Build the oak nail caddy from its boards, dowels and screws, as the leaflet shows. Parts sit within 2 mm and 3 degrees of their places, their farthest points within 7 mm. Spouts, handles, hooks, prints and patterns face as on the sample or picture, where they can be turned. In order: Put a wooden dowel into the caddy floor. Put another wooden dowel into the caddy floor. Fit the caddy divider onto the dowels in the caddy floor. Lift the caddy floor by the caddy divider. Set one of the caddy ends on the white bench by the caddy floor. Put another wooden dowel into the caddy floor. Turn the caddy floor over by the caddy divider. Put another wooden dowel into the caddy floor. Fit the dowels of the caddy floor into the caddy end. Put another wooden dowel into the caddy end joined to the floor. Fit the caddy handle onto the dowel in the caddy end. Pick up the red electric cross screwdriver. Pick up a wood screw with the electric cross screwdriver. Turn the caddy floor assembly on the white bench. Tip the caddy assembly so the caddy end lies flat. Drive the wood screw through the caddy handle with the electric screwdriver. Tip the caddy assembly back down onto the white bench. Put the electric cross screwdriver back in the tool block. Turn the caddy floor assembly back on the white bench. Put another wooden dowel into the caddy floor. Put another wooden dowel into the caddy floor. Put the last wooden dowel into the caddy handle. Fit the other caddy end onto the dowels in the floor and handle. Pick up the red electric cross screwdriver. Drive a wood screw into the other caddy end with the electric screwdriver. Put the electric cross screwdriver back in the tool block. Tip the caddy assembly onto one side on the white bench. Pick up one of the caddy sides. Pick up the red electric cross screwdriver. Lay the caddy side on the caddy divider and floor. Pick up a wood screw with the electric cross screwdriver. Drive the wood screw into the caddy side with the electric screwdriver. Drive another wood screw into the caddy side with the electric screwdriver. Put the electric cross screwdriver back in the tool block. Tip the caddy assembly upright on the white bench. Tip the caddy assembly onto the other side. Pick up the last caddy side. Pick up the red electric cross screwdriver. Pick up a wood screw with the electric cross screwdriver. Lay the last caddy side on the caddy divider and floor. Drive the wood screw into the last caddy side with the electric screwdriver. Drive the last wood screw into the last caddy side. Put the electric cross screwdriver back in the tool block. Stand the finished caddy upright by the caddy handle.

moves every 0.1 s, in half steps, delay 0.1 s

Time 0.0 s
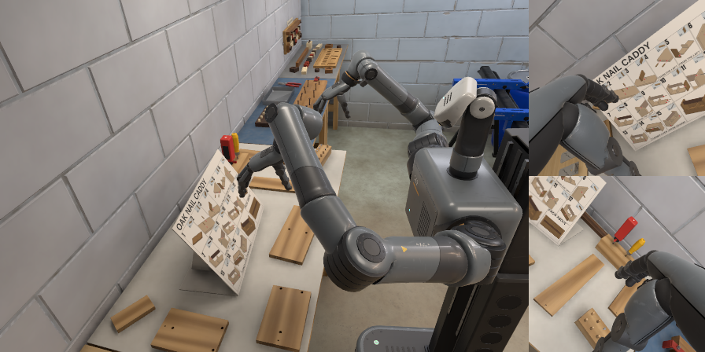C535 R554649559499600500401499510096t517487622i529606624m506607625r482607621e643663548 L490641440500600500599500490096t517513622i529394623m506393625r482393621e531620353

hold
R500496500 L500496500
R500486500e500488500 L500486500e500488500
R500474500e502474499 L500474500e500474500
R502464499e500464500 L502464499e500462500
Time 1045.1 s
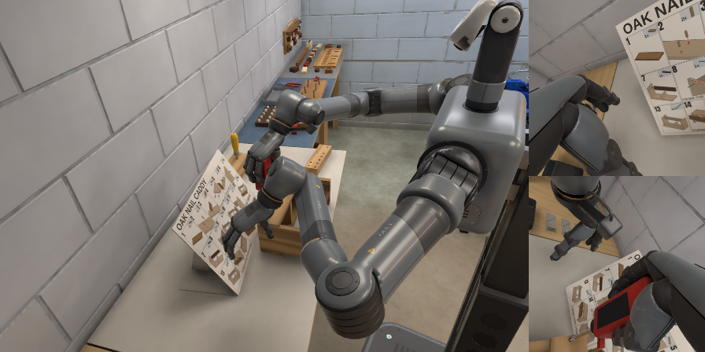C535 R490645457491599494421489440032t499518621i525563623m506572624r486568622e581625527 L477666415499600501595501532096t516510623i529398625m506396624r482396621e524621334

R500512500
R500514500
hold
R501516502
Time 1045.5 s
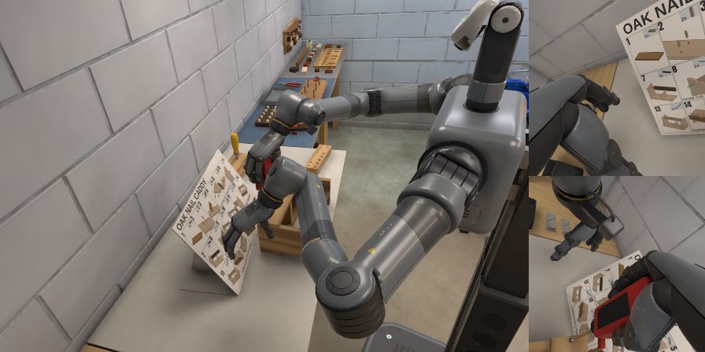C535 R490645456490599494421489440032t499519621i525563623m506572624r486568622e581625527 L477666415499600501595501532096t516510623i529398625m506396624r482396621e524621334

Rt521553477
R500516500
hold
R498518501
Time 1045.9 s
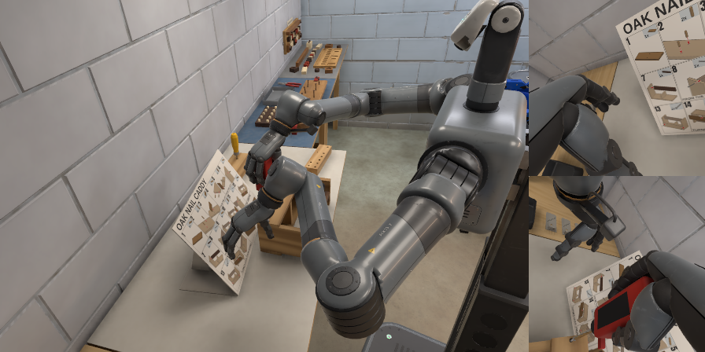C535 R490645456490599495421489440032t499519621i525563623m506572624r486568622e581625527 L477666415499600501595501532096t516510623i529398625m506396624r482396621e524621334

hold
R501518502
hold
R498520501
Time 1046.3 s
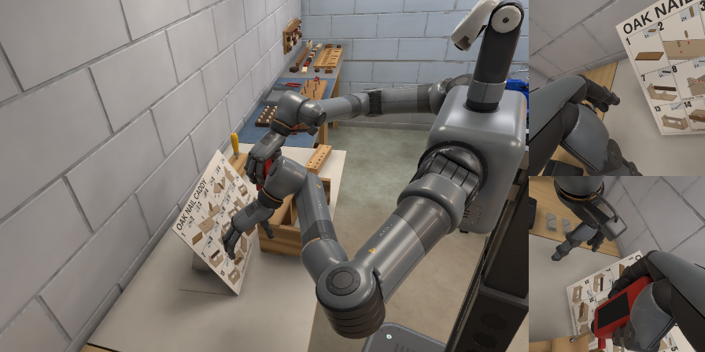C535 R490646456490599495421489440032t499519621i525563623m506572624r486568622e581626527 L477666415499600501595501532096t516510623i529398625m506396624r482396621e524621334

R498520501
hold
R499522503
hold
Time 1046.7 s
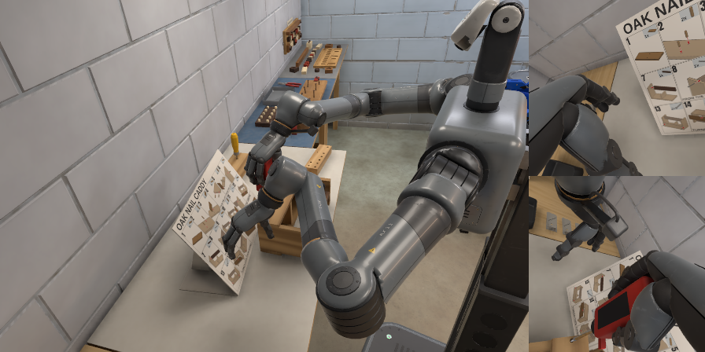C535 R490646456490599495421489439032t499519621i525563623m506572624r486568622e581626527 L477666415499600501595501532096t516510623i529398625m506396624r482396621e524621334

R499522503
hold
R498522501
R498524501
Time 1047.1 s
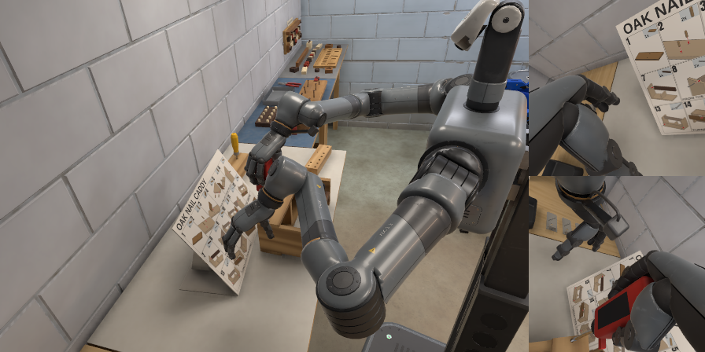C535 R490646456490599495421489439032t499519621i525563623m506572624r486568622e581626527 L477666415499600501595501532096t516510623i529398625m506396624r482396621e524621334

hold
R498524504t522553478m500481494r501491497
R498524504
R498526504
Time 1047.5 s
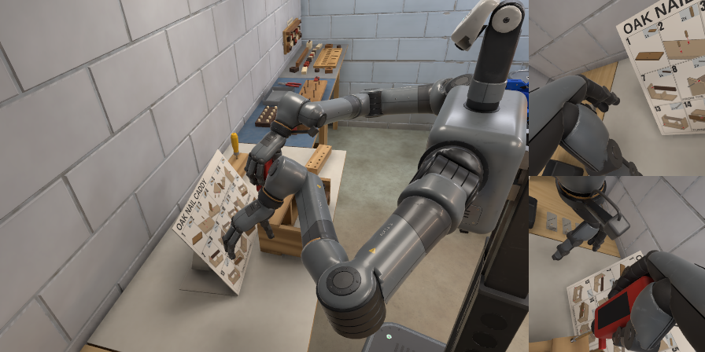C535 R490646456490599495421489439032t499519621i525563623m506572624r486568621e581626527 L477666415499600501595501532096t516510623i529398625m506396624r482396621e524621334

hold
R499526503
hold
R498528504
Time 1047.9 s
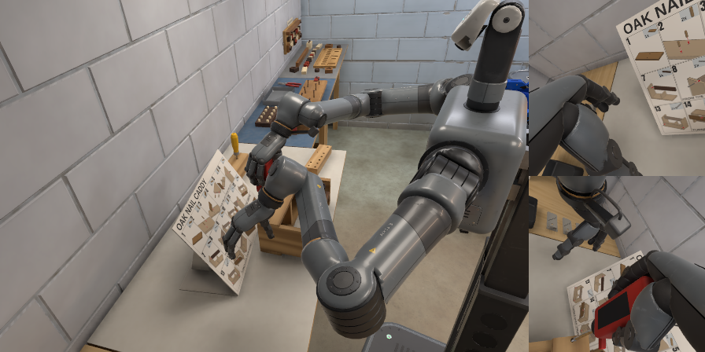C535 R490647456490599495421489439032t499519621i525563623m506572624r486568621e582626527 L477666415499600501595501532096t516510623i529398625m506396624r482396621e524621334

hold
R498528504
hold
R497528502
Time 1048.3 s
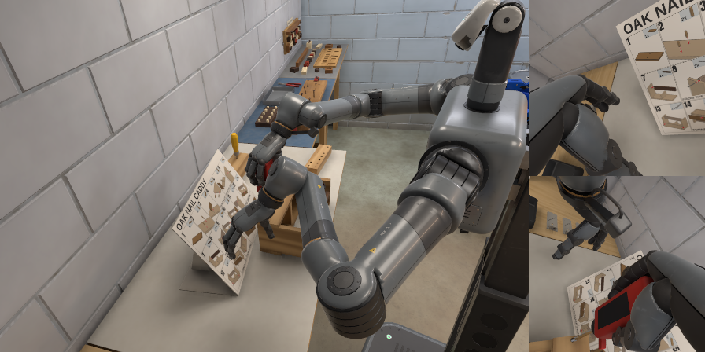C535 R490647456490599495421489439032t499519621i525563623m506572624r486568621e582626527 L477666415499600501595501532096t516510623i529398625m506396624r482396621e524621334

hold
R498528504
hold
hold
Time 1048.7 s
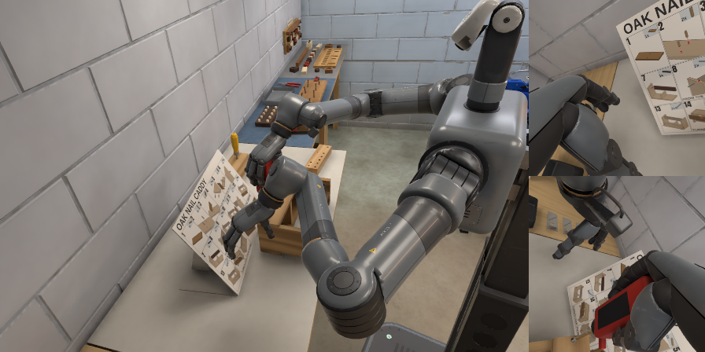C535 R490647456490599495421489439032t499519621i525563623m506572624r486568621e582626527 L477666415499600501595501532096t516510623i529398625m506396624r482396621e524621334

hold
hold
hold
hold
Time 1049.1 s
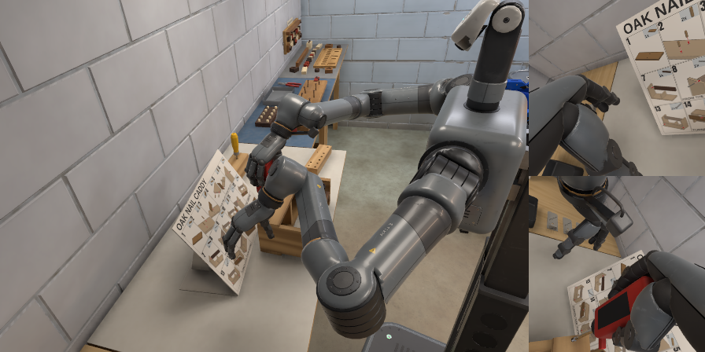C535 R490647456490599495421489439032t499519621i525563623m506572624r486568621e582626527 L477666415499600501595501532096t516510623i529398625m506396624r482396621e524621334

hold
hold
hold
hold
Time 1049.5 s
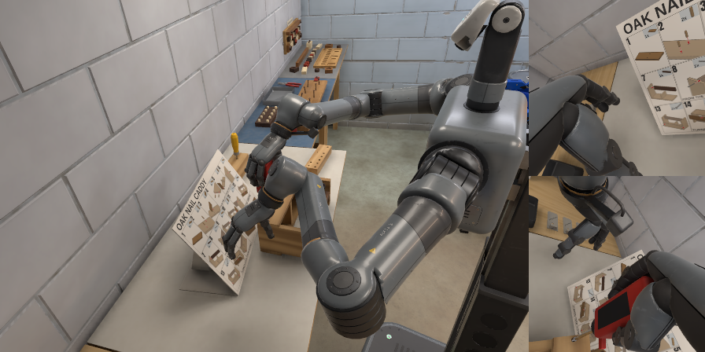C535 R490648456490599495421489439032t499519621i525563623m506572624r486568621e582627527 L477666415499600501595501532096t516510623i529398625m506396624r482396621e524621334

hold
hold
hold
hold
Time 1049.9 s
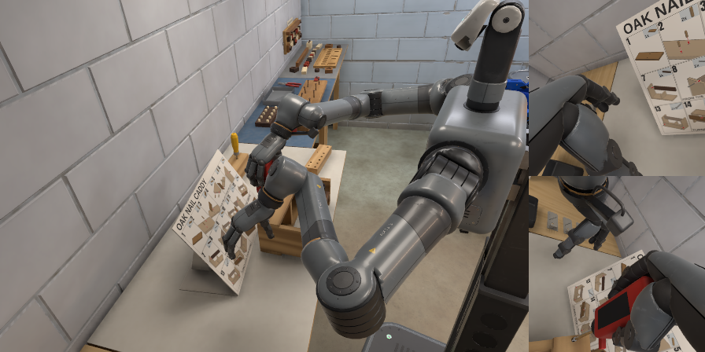C535 R490648456490599495421489439032t499519621i525563623m506572624r486568621e582627527 L477666415499600501595501532096t516510623i529398625m506396624r482396621e524621334

hold
hold
hold
hold
